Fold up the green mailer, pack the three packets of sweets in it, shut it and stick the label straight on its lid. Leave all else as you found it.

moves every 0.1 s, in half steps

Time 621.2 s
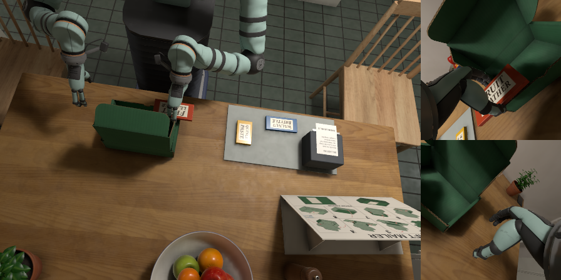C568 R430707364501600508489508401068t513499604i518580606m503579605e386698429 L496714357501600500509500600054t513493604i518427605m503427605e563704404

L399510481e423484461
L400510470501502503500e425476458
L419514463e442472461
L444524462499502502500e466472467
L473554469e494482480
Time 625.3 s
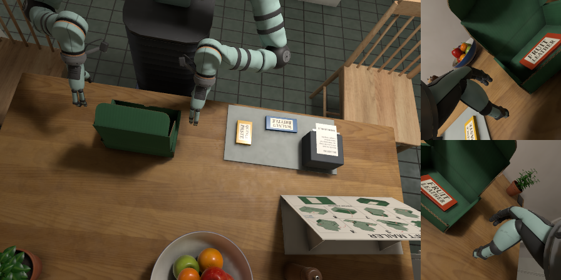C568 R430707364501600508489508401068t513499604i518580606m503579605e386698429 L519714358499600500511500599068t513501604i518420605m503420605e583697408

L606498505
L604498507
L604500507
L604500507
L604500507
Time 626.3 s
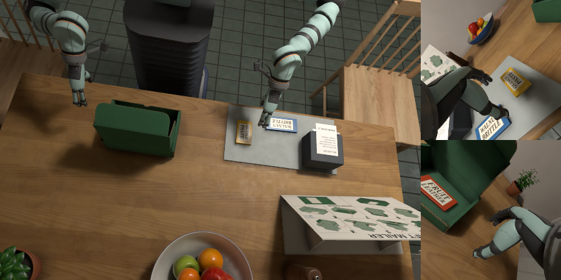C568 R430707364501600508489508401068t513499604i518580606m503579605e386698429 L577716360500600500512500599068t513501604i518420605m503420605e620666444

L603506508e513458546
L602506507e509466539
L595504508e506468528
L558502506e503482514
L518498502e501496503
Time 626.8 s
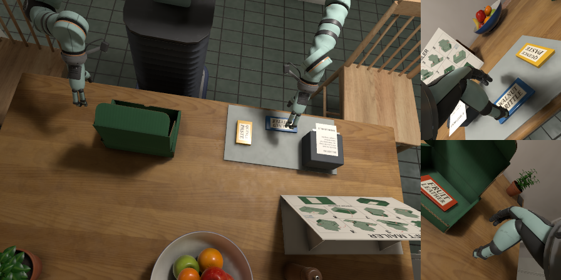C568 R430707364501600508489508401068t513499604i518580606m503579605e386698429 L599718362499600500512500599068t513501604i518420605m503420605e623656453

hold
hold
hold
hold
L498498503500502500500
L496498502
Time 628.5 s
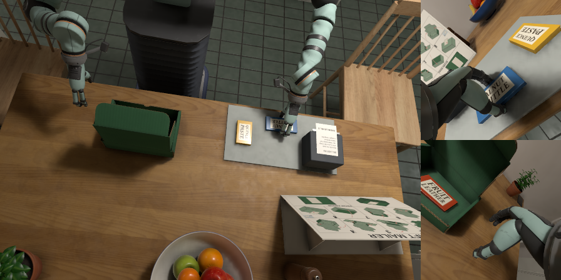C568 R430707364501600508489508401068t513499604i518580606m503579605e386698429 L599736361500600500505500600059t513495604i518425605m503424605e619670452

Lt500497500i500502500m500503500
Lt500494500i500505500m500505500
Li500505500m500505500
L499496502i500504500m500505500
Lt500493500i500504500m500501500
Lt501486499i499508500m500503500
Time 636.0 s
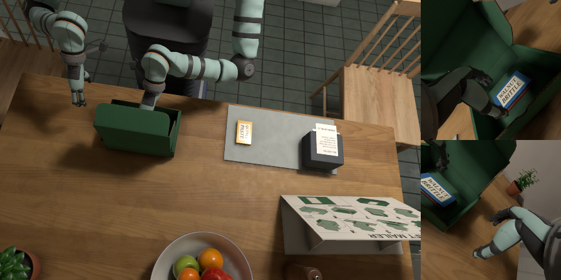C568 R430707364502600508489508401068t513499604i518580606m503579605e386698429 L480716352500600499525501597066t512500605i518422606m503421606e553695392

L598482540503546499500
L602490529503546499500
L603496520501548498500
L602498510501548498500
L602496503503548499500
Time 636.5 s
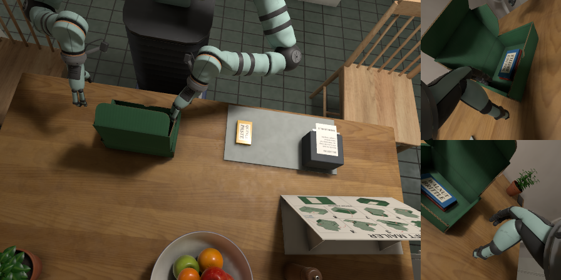C568 R430707364501600508489508401068t513499604i518580606m503579605e386698429 L508715358501600499565500576071t512503605i518419605m503419606e588687399

L603496498502548501500
L603498494502548501500
L602500489500548500500
L601502486500546500500e549446535
L601504486502546501500e534460529
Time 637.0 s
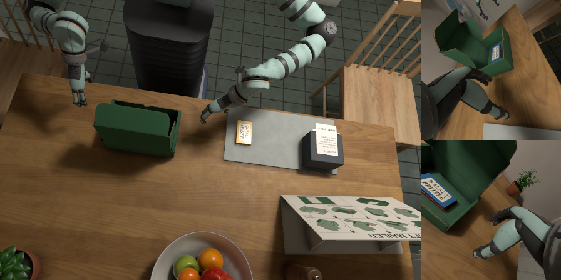C568 R430707364501600508489508401068t513499604i518580606m503579605e386698429 L535715355500600500592500540071t512503605i518419605m503419606e610669411

L601506483502546501500e522472518
L599508482500546500500e509486508
L598510479500546500500
L593510480500544500500
L557504489501528498500
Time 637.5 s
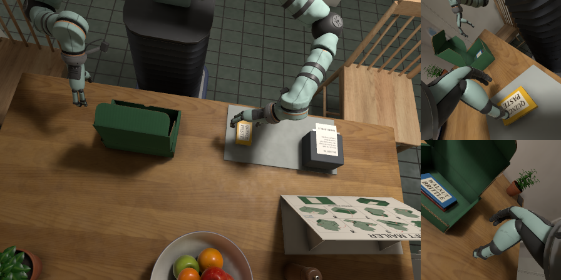C568 R430707364501600508489508401068t513499604i518580606m503579605e386698429 L561718350498600500600502499071t512503605i518419605m503419606e613665414

hold
hold
hold
L499498502498500499500
L501504503t500498500i500502500m500502500
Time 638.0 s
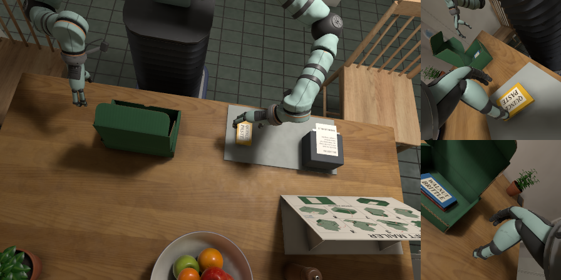C568 R430707364501600508489508401068t513499604i518580606m503579605e386698429 L562718350500600500600500497071t512503605i518419605m503419606e612665413

L503532502500504500500t500495501i500503501m500501500
L504560500501506498500t500499500i500501500
L503564499499506497500t500499500i500501500
L500550500498504499500t500493500i500505500m500503499
L501538503498502499500t500500499i500500499m500502500
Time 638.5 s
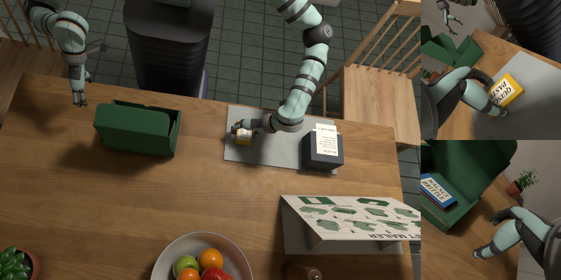C568 R430707364501600508489508401068t513499604i518580606m503579605e386698429 L563733349500600500600500493062t513497605i518423606m503421605e609673412

L500526504t500498500i500501500
L498512503t500503499m500501500
L499502502
Lt500501500
Lt500497500i500501499m500503500
Lt500494500i500503499m500505500
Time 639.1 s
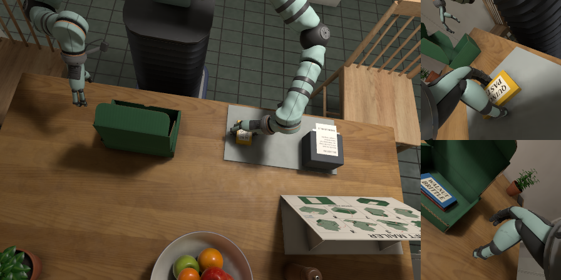C568 R430707364501600508489508401068t513499604i518580606m503579605e386698429 L563736350500600500600500493062t513497604i518424605m503423605e607675412

Li500504500
Lt500496500i500505500m500505500
Lt500497500m500501500
Lt500490500i500507500m500503500
Lt501483499i500511500m500505500
Lt501481498i500512499m500506499
Li500513499m500506499
Lt501485498i500511499
Lt501488499i500509500m500504500
Lt501490499i500508500m500503500
Lt501491500i499506500
Lt501492500m500502500
Lt501493500
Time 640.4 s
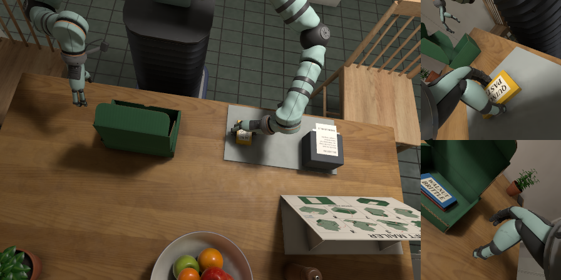C568 R430707364501600508489508401068t513499604i518580606m503579605e386698429 L563736349500600500600500493052t513493605i517428605m503427605e607675412

Lt501491500i500506500
L497498501t501489500i500507500m500503500
Lt501488499i500508500
Lt500487499m500504500
Lt500485498i500510499
Lt500486499
L498484503t501487499i500509500
L501458503t501489499i500507500m500503500
L488434504500490500500t501490500
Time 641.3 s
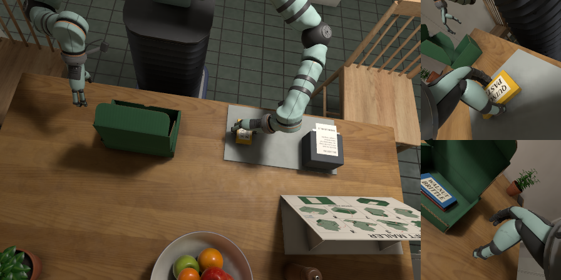C568 R430707364501600508489508401068t513499604i518580606m503579605e386698429 L563732349500600499600500493052t513492605i518428606m503428605e609673412

L460420510502470501500t500491500m500503500
L437426514502458501500
L423450518500454500500t500488499
L411470517500452500500t501484498i499510499m500505499
L400478520499452502500t501483498i499511499
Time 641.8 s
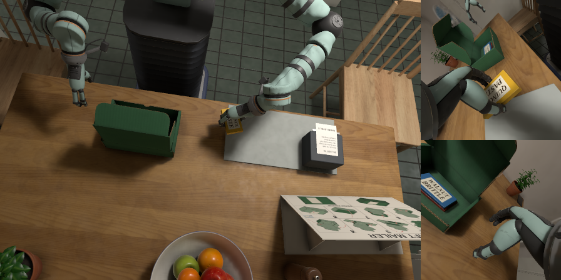C568 R430707364501600508489508401068t513499604i518580606m503579605e386698429 L545717353501600500595498530051t513492605i518428605m503428605e613665414

L392482522499452502500t501484498
L389484522499452502500t501486499i500509500m501504500e458546462
L388488520499452502500t501488499i500508500m501503500e441564455
L389492515499452502500t501490499e423568449
L390494509499452502500i500507499e405568445
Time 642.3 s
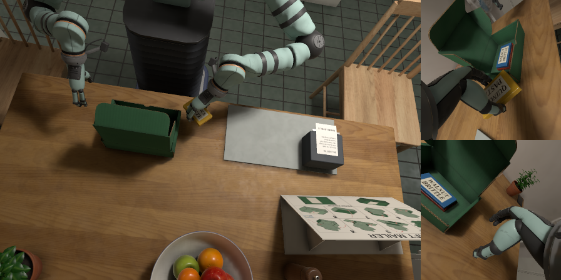C568 R430707364501600508489508401068t513499604i518580606m503579605e386698429 L516715358501600501572499569052t513492605i518428606m504427606e600677403

L392496503499452502500e388564446
L393498497497452501500
L394498492498454499500t501491499
L393500482498454499500i499506500m499502499
L393506468498452499500t500493500i499505500
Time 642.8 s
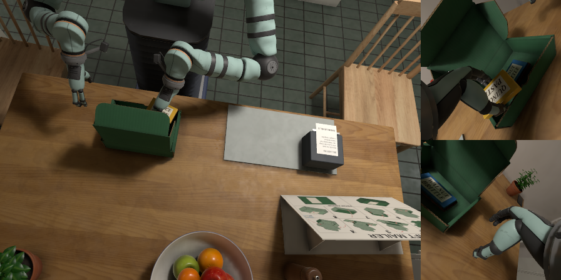C568 R430707364501600508489508401068t513499604i518580606m503579605e386698429 L487715355500600501534499594052t513493604i518428605m504428605e566691390

L411522461498458499500t500494500i500504500
L447546460498472499500t500495500m500501500
L479558470497484501500t500494500
L496556488t500492500i500505500m501502500
L503542499t500491500i499506500
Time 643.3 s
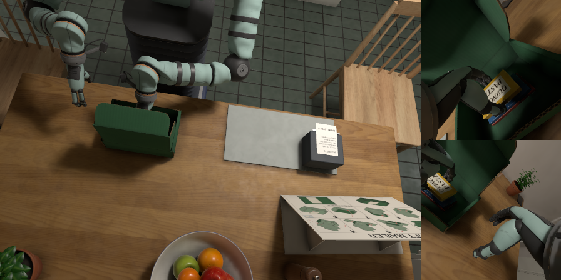C568 R430707364501600508489508401068t513499604i518580606m503579605e386698429 L473727346500600500510500599053t513493604i518428605m503427605e547693390

L503524502m500503500
L502510501t500491500i500507500e502496497
Lt500490499e502494494
Lt500495500i500504500m500501500
Lt501500500i499500500m501500500
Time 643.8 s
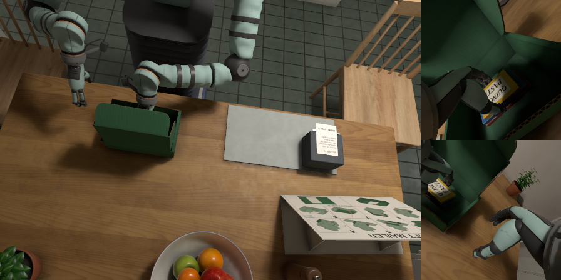C568 R430707364501600508489508401068t513499604i518580606m503579605e386698429 L473731346500600500511500599052t513493605i518428605m503427605e548693390

Lt500501500i500499500m500499500
Lt500501500i500498500m500498500
Lt500502500i500497500m500497500
Lt500503500i500497500m500497500
Lm500498500
Lt500502500
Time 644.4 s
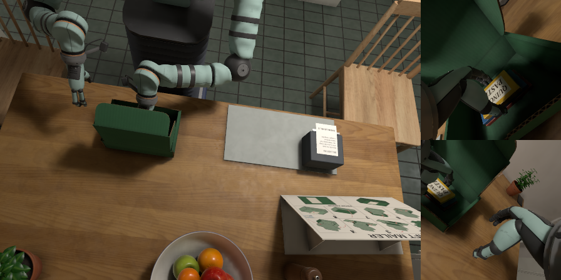C568 R430707364501600508489508401068t513499604i518580606m503579605e386698429 L473731346500600500511500599061t513497605i518424605m504424605e548693390

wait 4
L503498502
hold
hold
hold
L502468504t500504500i500496500m500497500
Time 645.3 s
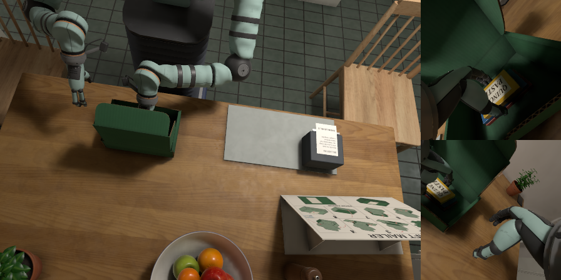C568 R430707364501600508489508401068t513499604i518580606m503579605e386698429 L473730346500600500511500599061t513497605i518424605m504424605e548694390

L506440506
L514432518501502498500m500497500
L528438534504504498500e515502502
L560456543506508499500e549508512
L592474546507510497500t500497500i500503500m500503500e580512522
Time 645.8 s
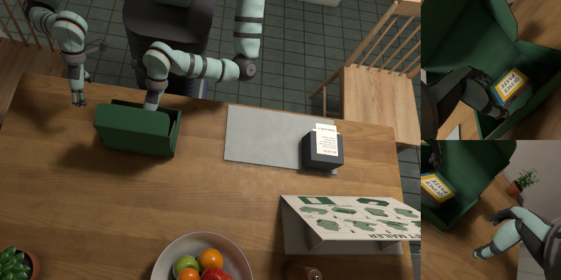C568 R430707364502600508489508401068t513499604i518580606m503579605e386698429 L483716354500600503515497599068t513501605i518420605m504420605e554694391

L604482535508510495500t500492500i500509500m500509500e591502524
R503488499502500501500t500504500i500498500m500497500 L601484519509510496500t500488500i500512500m500512500e592490520
R500448486504500498500t500506500i500493500m500491500 L600484511509510496500t500489500i500512500m500512500
R500406469508502495500i500489500m500495500 L601484505508512495500t500489500i500512500m500512500
R505394463509502494500t500506500i500496500m500495500e466398408 L601484497509512496500t500490500i500511500m500511500
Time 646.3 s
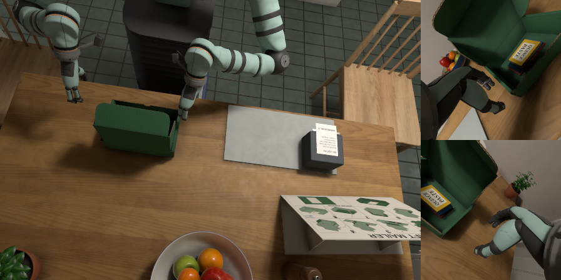C568 R430694359504599512489512401055t513504604i518572606m503573605e384691420 L511712358504600509526490596037t513486605i518437605m504437605e580692398

R508402460510500492500t500505500i500496500m500496500e465386421 L602484491508510498500t500491500i500505500m500505500
R511414460510502492500t500503500i500499500m500499500e487406435 L599482482507510497500t500497500i500504500m500504500
R515426457510502492500t501514499i500490499m500495499e510430443 L597482474508510495500i500501500m500501500
R531438451508500491500t500501500i500500499m500499500e531446439 L596482464509510496500t500496499i500505499m500503499
R551446445507500493500t500512499i500493499m500494500e550454435 L595482458508510498500t500498500i500501500m500501500
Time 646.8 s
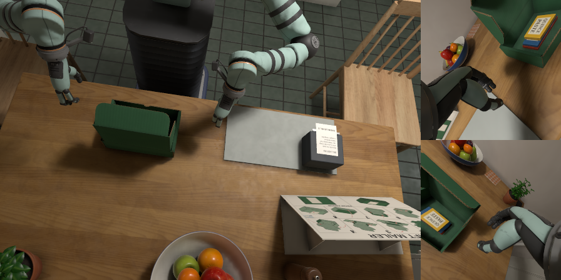C568 R436674346511597522489523403042t513513604i518567605m503569605e383666401 L538707351507598517535482592024t513480604i518444605m504443605e600681406

R572458442509502494500t499496500i500503500m500500501e569462432 L594484455507510497500t500495499i500503500m500502500
R586468443507502493500e583470436 L593484457505510496500t499500500i500498500m500499500
R588486451507500493500e586486450 L591486460507510497500
R587502463507500493500e586500462 L591488465506510499500t500501500i500498500
R587522470505502492500e586514472 L589490476501506498500
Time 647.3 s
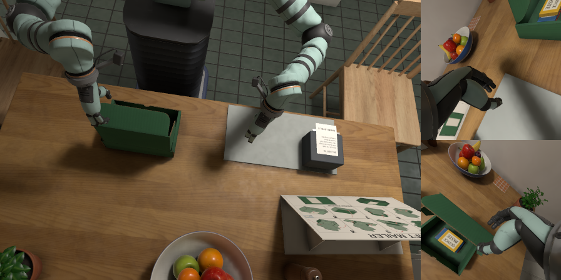C568 R460670332518594530490533406045t512511604i518568605m503568606e404658385 L564705339510597521543476587024t513479604i518442605m504442605e608673410

R584534475504502493500e583522481 L587492486494502498500
R552522488502500497500 L588494499482494503500e519512552
R519508500499500497500 L590498512473486505500e520524574
L589498520470482507500e518528584
L588498529470482507500e508532588
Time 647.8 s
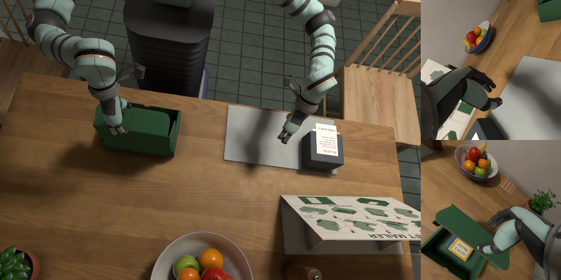C568 R470674330520592532490535407045t512510604i518568605m503568606e415660383 L589704340504600502535497594024t513479604i518442605m504442605e613676427

L588498537470482507500e499536592
L590500545470482507500e489540592
L591504555471482508500e480542592
L588502563472482506500e472542589
L588502570471482505500
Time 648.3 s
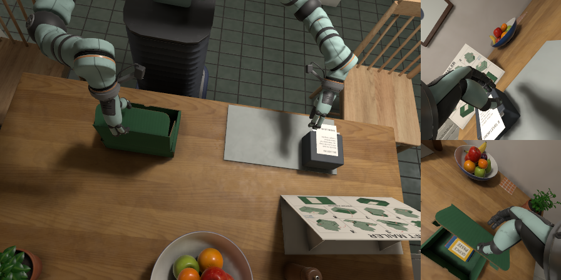C568 R470674330520592532490535407045t512510604i518568605m503568606e415661383 L615705353498597474519526595024t513479604i518442605m504442605e610686453

L588506574470482507500
L586506580470482507500
L581508582472484506500e454532554
L548506551482490505500
L513502517
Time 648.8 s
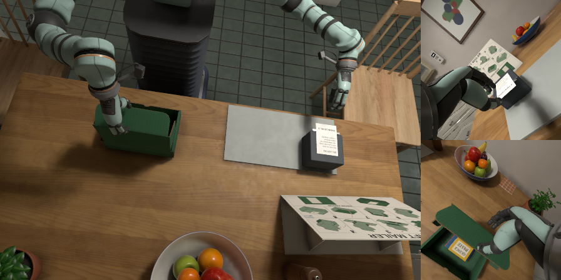C568 R470674330520593532490534407045t512510604i518568605m503568606e415661383 L634706370498588453505547588024t513479604i518442605m504442605e600694470

R497498501 L497498501500498500500
hold
L496496502
hold
hold
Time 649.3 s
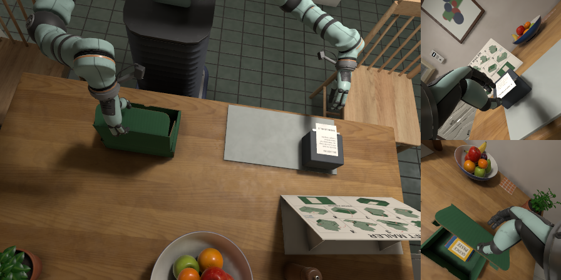C568 R469674330520592532490535407045t512510604i518568605m503568606e415661383 L634706370498588453504547588024t513479604i518442605m504442605e599694470

R498496503 L496496502
R496496502 L494496501
hold
L497496501
hold
hold
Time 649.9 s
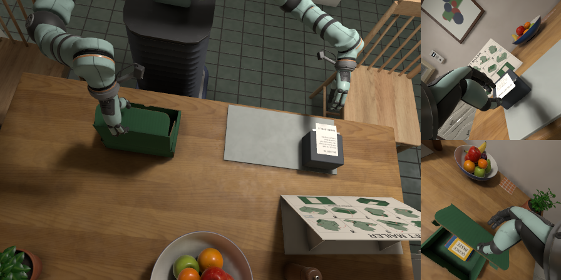C568 R469674330520592532490535407045t512510604i518568605m503568606e415661383 L633706370498588453504547588024t513479604i518442605m504442605e599694470

R497520501
R496546502498500499500t500499500i500501500
R496554507
R498550511t500501500i500499500m500499499
R499546509t501502500
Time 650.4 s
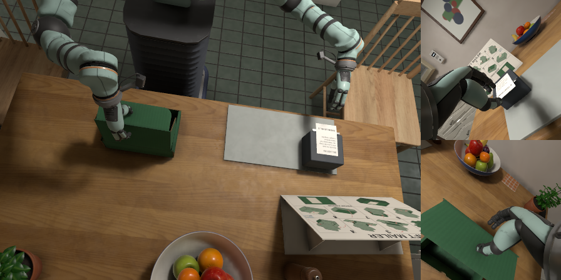C568 R469686331521593532490534406047t512509604i518569605m503568605e414669386 L633706370498588453504547588024t513479604i518442605m504442605e599694470

R498542506t501504500i500497500m500497500e508534514
R497538501t500506500i500495500m500496500
R498532499497500501500t500505500i500498500m500500501
R500522512486500503500t500508500i500497500m500500499
R501516529473500502500m500501500
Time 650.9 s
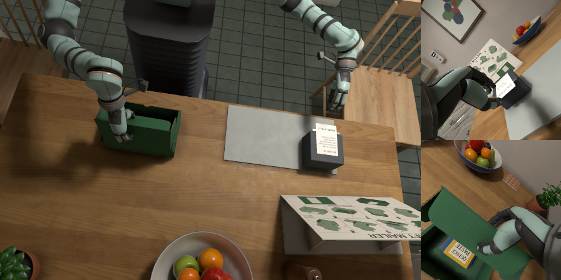C568 R469695332520595525490527404041t513511604i518564605m503566605e414676390 L633706370498588453504547588024t513479604i518442605m504442605e599694470

R502512539465500504500t500509500i500497500m500498500
R503512544459502505500i500497500
R503516547455500504500m500498500
R502522549452500505500t500506499i500495499m500496499
R502528549449500506500
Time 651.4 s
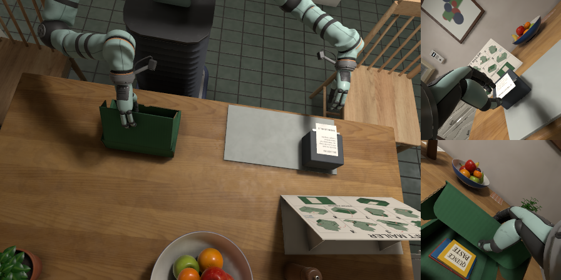C568 R470699342515598484489485402034t513516604i518563605m503564605e406690402 L633706370498588453504547588024t513479604i518442605m504442605e599694470

R502536549447500505500i499494499
R503542547447500505500t500505500m500497500
R502544542446500506500t500506500m500497500e465522551
R501546536447500505500t500506499e472514541
R501546532455500504500t500504499i500498500m500499500
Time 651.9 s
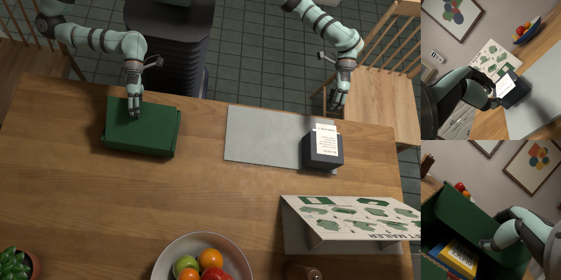C568 R471710352511579439491440421032t513517604i518561605m504563605e397698417 L633706370498588453504547588024t513479604i518442605m504442605e599694470

R500534526487498501500t500501500i500499500
R501520522521498497500t500499500i500499500m500499500
R500514519538500496500t500499500i500500499m500500499
R500512519543500496500t500501500i500499500e513508501
R501510517543500496500t500502500i500499500m500498499e517506496
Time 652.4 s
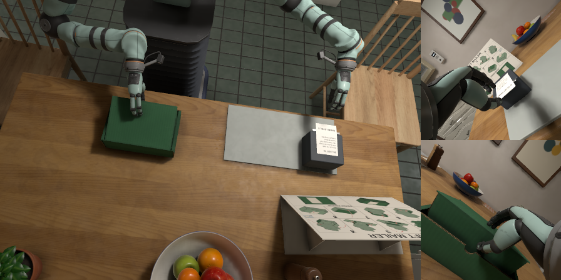C568 R472716358513590459491460409042t513512605i518564605m504569605e398701421 L633706370498588453504547588024t513479604i518442605m504442605e599694470

R500510514541500495500t501499500i500503500m500500499e519508496
R500512512536500495500t500493500i500510500m500505500e520508498
R499512509531500496500t500497500i500504500m500501500e518506497
R498512506520500498500t500494499i500506500m500505500
R498514506t500496500i500504500m500505500
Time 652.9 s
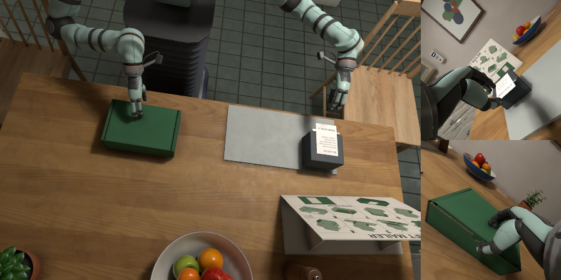C568 R472720361516598485490486401052t513507604i518571605m504573605e402703420 L633706370498588453504547588024t513479604i518442605m504442605e599694470

R498512506m500505500
R498510503
R497506501
R498498499t500502500i500497500m499498501
R498472499502490501500t500508500i500491500m499491501
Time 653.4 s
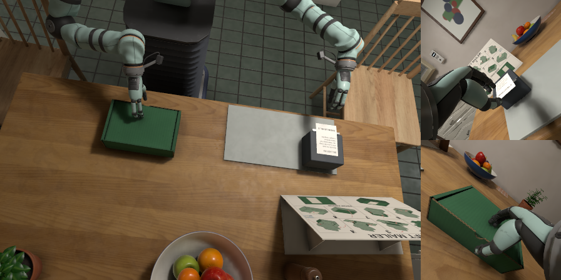C568 R472721362515598485491486401056t513505605i518573605m503575605e402703421 L633706370498588453504547588024t513479604i518442605m504442605e599694470

R497446498501478503500t500503500i500499500m500494501
R492450497500462507500t500509500i500494500m500497500e458454466
R485464493499450509500t500500499i500498500m500498500e437436465
R478474491500446507500t500503500i500495500m500495500
R471478486502444508500t500503500i500496500
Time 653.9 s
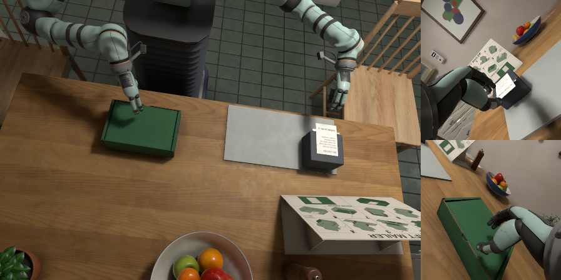C568 R469711359513599491533487406042t513511604i518566605m503567605e390690414 L633706370498588453504547588024t513479604i518442605m504442605e599694470

R464480482502444508500t500502500i500498500m500499500
R457482478502444508500t501516497i500490498m500495499
R449484472501444510500t500501500i500499500m500498500
R441486470501444510500t500507499i500495499m500496499
R436490467502444508500t499494501i500504501m500501500e474452496
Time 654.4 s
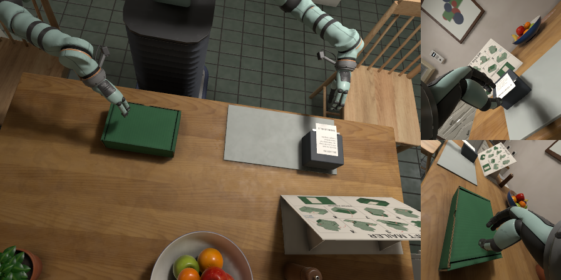C568 R455707352506600498577494437029t513520604i518560605m503563605e376671411 L633706370498588453504547588024t513479604i518442605m504442605e599694470

R431492463502444508500m500501500e488466493
R424492459500446507500e497474486
R426494460500450507500t500498500
R454496476500468504500
R484496495
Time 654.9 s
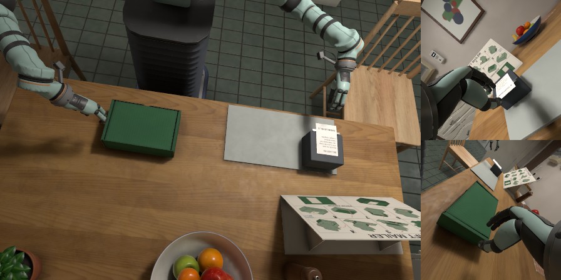C568 R439707343501600500596499472036t512515604i518563605m503564605e375665408 L633706369498588453504547588024t513479604i518442605m504442605e599694470

R498496503499498502500
hold
L499500502497500501500
L502520501478502501500
L506540499458504502500
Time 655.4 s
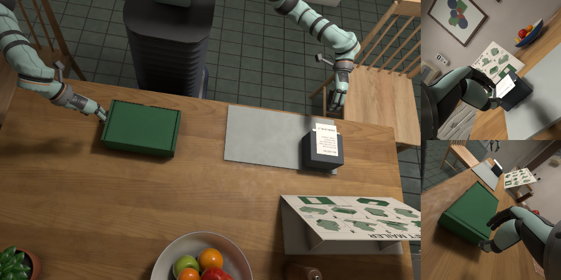C568 R439707344500600500596500472036t512515604i518563605m503564605e375665408 L634709369497582444505557582024t513479604i518442605m504442605e596697469

R499498502 L505546496450502504500
L504542490450502504500
L502534485451502502500
L499526478454500502500
L498516466470500502500
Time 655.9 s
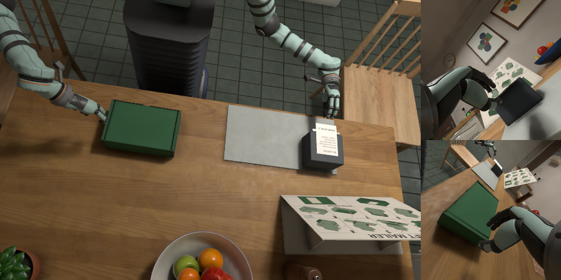C568 R439707343500600500596500472036t512515604i518563605m503564605e375665408 L634719363493549413504587549024t513479604i518442605m504442605e581710453

L496506457488500500500t500498500i500502500m500502500
L497500460t500495499i500503499
L497498467t500499500i500501500
L497496482t500497500i500504500m500504500
Lt500498501i500503501
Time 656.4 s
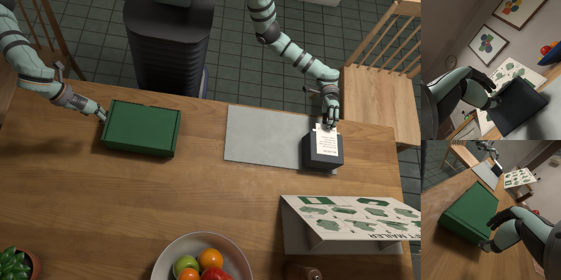C568 R439707343500600500596500472036t512515604i518563605m503564605e375665408 L634719355493547412504588547017t513475604i518446605m504445605e581710444

Li500504500m500504500
Lt500497500i500505500m500504500
Lt500495500i500505500m500504500
Li500505500m500504500
Lt500496500i500505500m500505500
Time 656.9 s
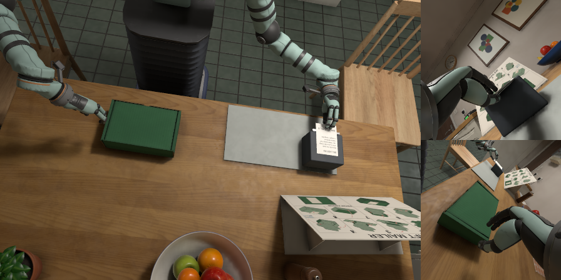C568 R439707344500600500596500472036t512515604i518563605m503564605e375665408 L634719355493547412504588547006t513470605i518452605m504451605e581710444

Lt500496500i500505500m500505500
Lt500496500i500505500m500505500
Lt500495500m500505500
Lt500498499m500500499
Lt501489496i499509497m500503498
